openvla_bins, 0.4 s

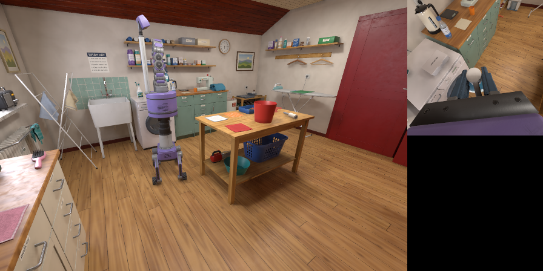R -530 -894 2376, 28 36 89, 93 12 -35, 30. Base. Camera 553, -1 -93 -38

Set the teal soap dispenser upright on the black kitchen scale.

128 128 128 128 128 128 40 211 121 120
